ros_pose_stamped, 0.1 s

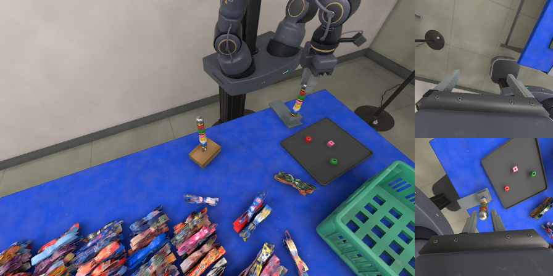R 409 -126 185, 0 0 -100, 89 -46 0, 31. L 406 400 323, 0 0 -100, 0 -100 0, 110. Base. Camera 698 -641 607, -54 25 -80, 51 86 -8
right_pose: {position: {x: 0.4090, y: -0.1255, z: 0.1854}, orientation: {x: -0.856, y: -0.517, z: 0.001, w: 0.000}}
right_gripper: {position: 0.0314}
left_pose: {position: {x: 0.4062, y: 0.4002, z: 0.3228}, orientation: {x: 1.000, y: 0.000, z: -0.001, w: 0.001}}
left_gripper: {position: 0.1100}
base: {forward: 0.0000, left: 0.0000, turn_left: 0.000}

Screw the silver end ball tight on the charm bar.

right_pose: {position: {x: 0.4090, y: -0.1257, z: 0.1928}, orientation: {x: -0.856, y: -0.517, z: 0.001, w: 0.000}}
left_pose: {position: {x: 0.4063, y: 0.4000, z: 0.3229}, orientation: {x: 1.000, y: 0.000, z: -0.001, w: 0.000}}
base: {forward: -0.0001, left: -0.0002, turn_left: 0.000}
